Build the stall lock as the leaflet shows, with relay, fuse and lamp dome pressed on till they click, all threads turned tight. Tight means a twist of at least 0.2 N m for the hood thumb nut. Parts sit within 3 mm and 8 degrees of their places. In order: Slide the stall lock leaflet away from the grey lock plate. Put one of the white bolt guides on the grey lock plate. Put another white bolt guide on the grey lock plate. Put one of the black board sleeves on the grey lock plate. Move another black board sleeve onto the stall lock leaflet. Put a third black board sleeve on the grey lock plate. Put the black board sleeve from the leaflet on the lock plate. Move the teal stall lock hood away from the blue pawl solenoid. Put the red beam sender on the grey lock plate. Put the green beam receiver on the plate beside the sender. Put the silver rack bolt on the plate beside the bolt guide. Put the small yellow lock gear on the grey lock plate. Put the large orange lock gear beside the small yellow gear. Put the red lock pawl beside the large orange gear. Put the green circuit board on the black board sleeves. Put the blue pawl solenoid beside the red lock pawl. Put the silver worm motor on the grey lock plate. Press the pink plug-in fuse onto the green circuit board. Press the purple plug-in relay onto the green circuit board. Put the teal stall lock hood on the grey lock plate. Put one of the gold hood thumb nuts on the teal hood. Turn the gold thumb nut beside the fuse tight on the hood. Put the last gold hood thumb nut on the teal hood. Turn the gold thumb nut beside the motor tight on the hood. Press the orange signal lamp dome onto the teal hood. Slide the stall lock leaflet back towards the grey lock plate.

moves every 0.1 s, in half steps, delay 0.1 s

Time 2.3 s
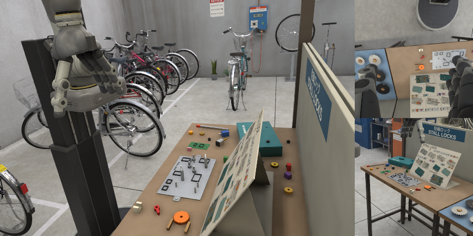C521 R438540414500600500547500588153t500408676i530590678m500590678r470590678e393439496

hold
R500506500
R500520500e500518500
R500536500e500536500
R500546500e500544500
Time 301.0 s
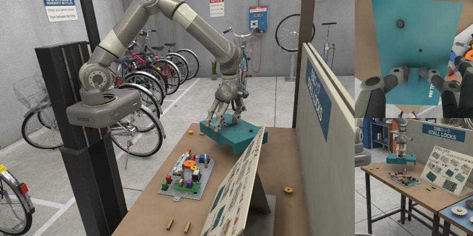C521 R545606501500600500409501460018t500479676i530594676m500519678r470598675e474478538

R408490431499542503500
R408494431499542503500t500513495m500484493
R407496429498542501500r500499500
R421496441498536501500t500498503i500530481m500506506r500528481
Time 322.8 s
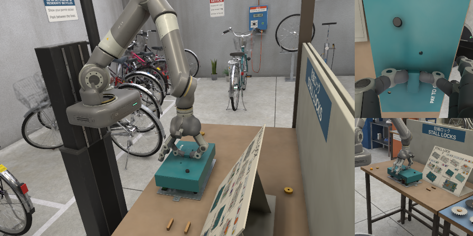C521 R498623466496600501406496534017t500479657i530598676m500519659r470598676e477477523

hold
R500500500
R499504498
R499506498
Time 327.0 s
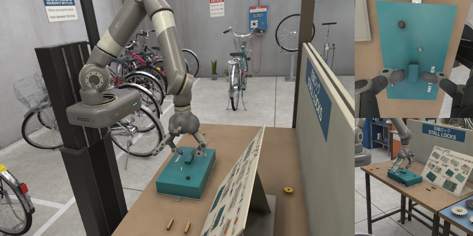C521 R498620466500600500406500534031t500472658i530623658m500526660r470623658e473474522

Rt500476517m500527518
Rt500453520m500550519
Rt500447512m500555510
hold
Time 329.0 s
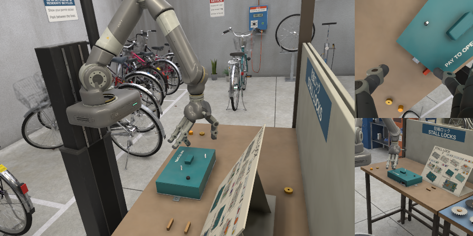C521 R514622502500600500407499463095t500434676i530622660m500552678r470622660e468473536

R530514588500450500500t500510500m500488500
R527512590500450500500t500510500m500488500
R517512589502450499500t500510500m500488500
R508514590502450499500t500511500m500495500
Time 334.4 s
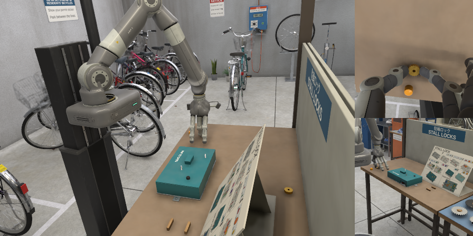C521 R519638551500600500476500403022t500477676i530611668m500522678r470615665e471482553

R500492500
hold
hold
hold
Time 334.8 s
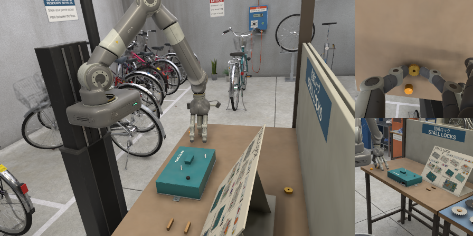C521 R519637551500600500476500403022t500477676i530611668m500522678r470611667e471482553

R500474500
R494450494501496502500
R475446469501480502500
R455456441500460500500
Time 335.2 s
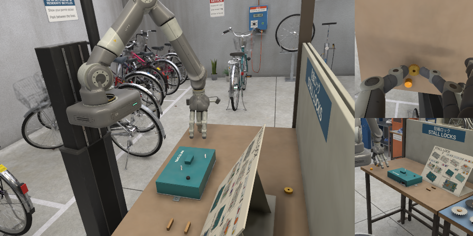C521 R518631550500600500479500402022t500477676i530611668m500522678r470611667e467478552

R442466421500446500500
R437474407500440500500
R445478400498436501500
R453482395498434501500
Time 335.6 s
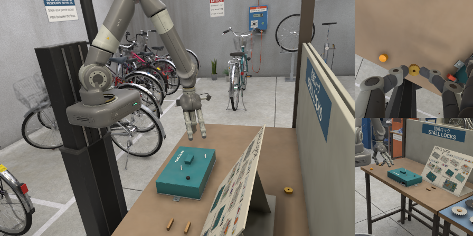C521 R507624534501600500515500401022t500477676i530611668m500522678r470611667e461467537

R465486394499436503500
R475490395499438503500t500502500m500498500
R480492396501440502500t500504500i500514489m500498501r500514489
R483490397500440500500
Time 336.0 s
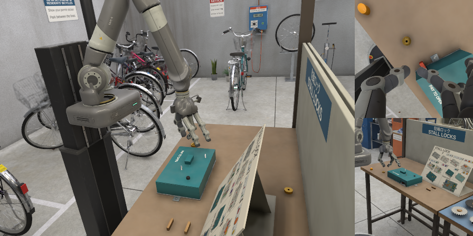C521 R499621511500600500560500420014t500480675i530611668m500517677r470611667e457462519

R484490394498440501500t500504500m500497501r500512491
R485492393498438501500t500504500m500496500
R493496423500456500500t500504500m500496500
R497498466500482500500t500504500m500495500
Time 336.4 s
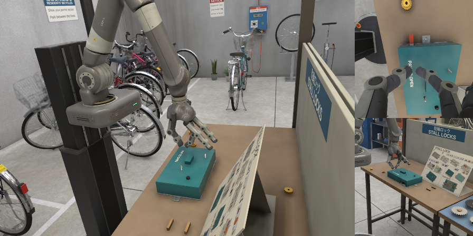C521 R495619488500600500590500456007t500484675i530624657m500514678r470625656e454461503

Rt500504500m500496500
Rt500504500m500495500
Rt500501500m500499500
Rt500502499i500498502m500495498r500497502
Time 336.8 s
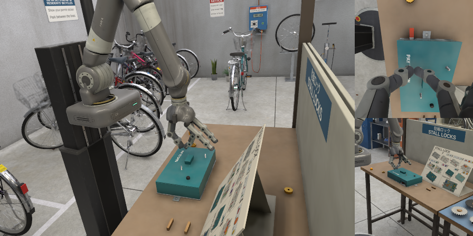C521 R495619484500600500593500463000t500488676i530624657m500510678r470625657e453461500

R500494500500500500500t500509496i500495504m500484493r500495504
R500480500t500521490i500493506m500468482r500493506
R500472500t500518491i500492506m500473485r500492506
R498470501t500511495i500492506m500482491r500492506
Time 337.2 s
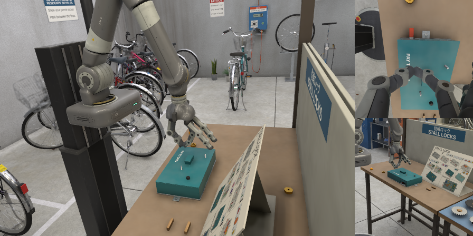C521 R495616484500600500593500463000t500490675i530619661m500507677r470620661e451461501

R500476500t500505498i500492506m500491496r500492506
R500488500t500499499i500492505m500499499r500492505
Ri500492505m500499499r500492505
Ri500492505m500499499r500493504
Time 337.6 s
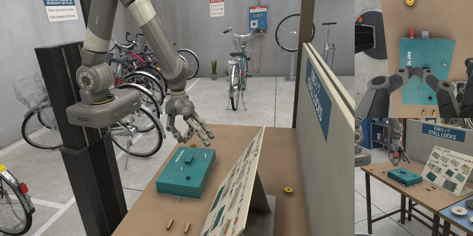C521 R495612484500600500593500463000t500489675i530609668m500508678r470609668e447458503

Rt500500499i500497502r500498502
Rt500498501i500501500m500502501r500501500
Rt500483507i500506496m500519506r500506496
Rt500451510i500513492m500539509r500511492
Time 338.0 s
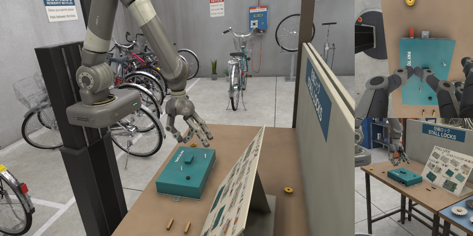C521 R495612484500600500593500463000t500487675i530605671m500509677r470606671e447458503

Rt500436505i500515489m500568503r500515489
Rt500437497i500514489m500564496r500513490
Ri500506495m500544492r500509493
Rt500476492m500522493
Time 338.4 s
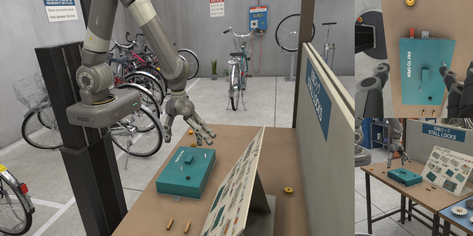C521 R495612484500600500593500463130t500424683i530620661m500578683r470622660e447458503

Rt500486494i500505496
Rt500492496i500502498
R502502503t500505498m500493499
R502506511t500512500m500487500
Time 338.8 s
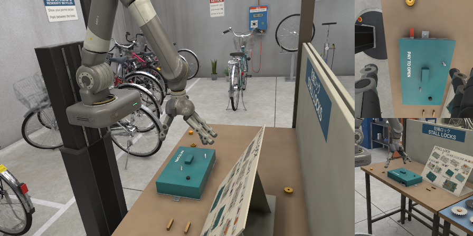C521 R495612484500600500593500463153t500407676i530623659m500591678r470625657e447458503

R505508518
R506512524499500498500t500509499i500503497m500489499
R508516531499498498500t500508499m500489500
R509518537t500507499m500489500
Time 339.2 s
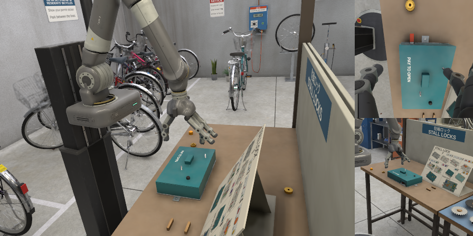C521 R496614488500600500593500463131t500421676i530622660m500575678r470625657e449459504

R510520541499500498500t500507500m500488500
R510522546t500507500m500488500
R513522549499498498500t500507500m500488500
R514522548t500508500m500488500
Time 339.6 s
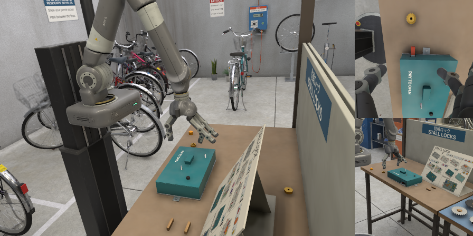C521 R499619498501600499593499464109t500429676i530621660m500560678r470625657e454461507

R514522548t500509500m500488500
R512524547501500497500t500509500m500488496
R512524547t500509500m500488490
R512522547501498497500t500510499m500487483
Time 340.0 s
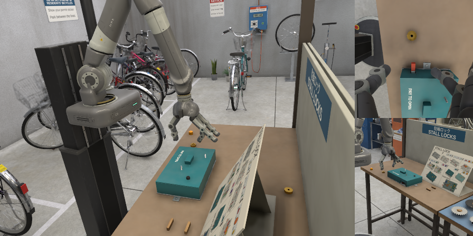C521 R501623507502600499593498464088t500437676i530621660m500548677r470625657e460464513

R512520545t500510500m500489486
R511520543t500510500m500490492
R511518538t500511493m500497497
R509516532499498498500t500512489m500496499
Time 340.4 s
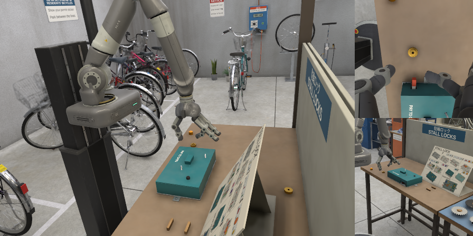C521 R504629518503600499594497465060t500448676i530621660m500531661r470625657e465467519

R507516526t500512485
R505516523t500513487
R504516514t500510491
R502516506t500505498m500497499
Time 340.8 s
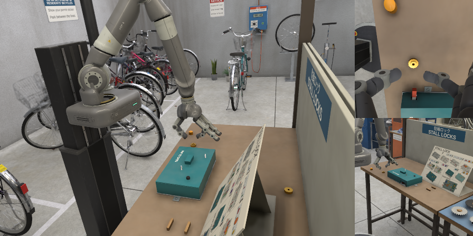C521 R506632524504600498594496466041t500465660i530621660m500529660r470625657e468470524

R498514501t500502503i500501499m500486494r500497502
Rt500496502i500503497m500500501r500499500
Rt500500499r500501499
Rt500502498i500505496m500507503
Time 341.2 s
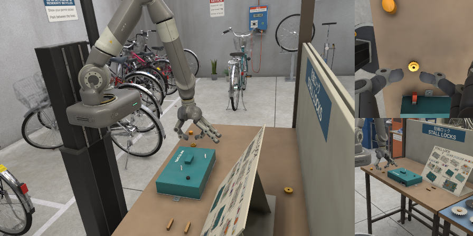C521 R506635524504600498594496466033t500467660i530620661m500523658r470623658e471472525

R500500500
R502506499
R502516499
R502524499502500499500
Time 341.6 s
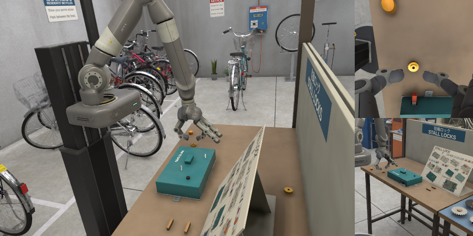C521 R506636524504600498594496466036t500469658i530625657m500528660r470625656e471472525

R502528499
R502528499
R502524499
R500518500
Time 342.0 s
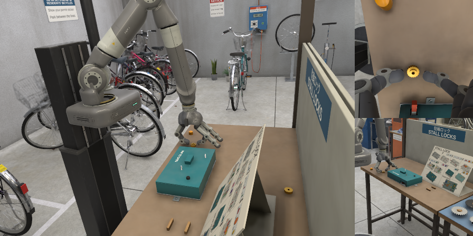C521 R506642524504600499594496466036t500469658i530625657m500528660r470625657e476477524

hold
hold
hold
Rt500505500m500497500
Rt500507500m500495500
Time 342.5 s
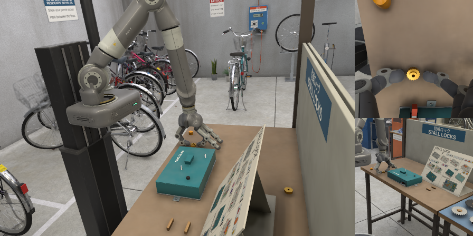C521 R506643524504600499594496466035t500469658i530625657m500528660r470625657e478479524

Rt500506500m500495500
Rm500495500
Rt500502500m500495500
Rt500502500m500495500
